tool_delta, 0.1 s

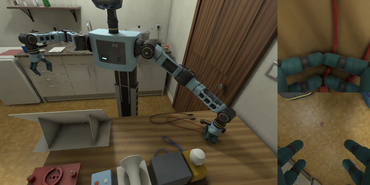R -686 437 810, -1 100 0, -49 0 -87, 64, tips 19 -40 131, 19 40 131, -19 40 131, -19 -39 131. L 447 702 454, -10 99 5, 42 0 91, 0, tips 19 5 110, 19 -7 111, -19 -10 109, -19 9 109. Base. Camera 697, 1 61 79, 100 -2 0

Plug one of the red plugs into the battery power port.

R501500500500500500501t500500500i500500500m500501500r500500500 L500500503500501500500t500495498i500507498m500499500r500501501 B500500500
